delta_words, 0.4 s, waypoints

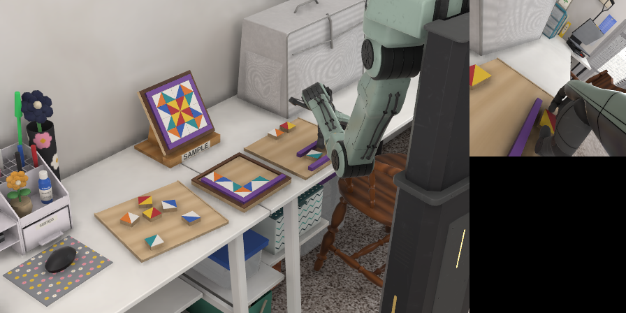R 329 1265 2131, 0 100 0, 71 0 70, 19, tips 23 29 129, 23 82 130, 8 52 86, -13 48 76. Base. Camera 1283, 0 53 85, 100 -1 0

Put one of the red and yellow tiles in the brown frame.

R left 9 up 37 near 7 tipaway 0 close 15t501503499i501495499m500500495r500500496 B500500500
